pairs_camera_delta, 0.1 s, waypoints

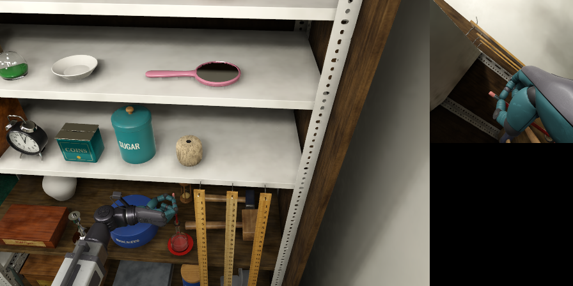R -129 184 1072, 70 -50 51, 71 46 -54, 0, tips 17 39 104, 20 53 103, 7 32 72, -8 30 66, -17 31 59. Camera 1129, 0 -75 -66

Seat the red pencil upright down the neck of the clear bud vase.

position x=+0 y=+5 z=+4 rotation rx=+0.0 ry=+0.1 rz=+0.4 grip=+1 thumb thumb_x=+0 thumb_y=+5 thumb_z=-4 index index_x=+1 index_y=-4 index_z=-2 middle middle_x=+0 middle_y=+0 middle_z=+1 ring ring_x=+0 ring_y=+0 ring_z=-1 little little_x=+1 little_y=+0 little_z=+1
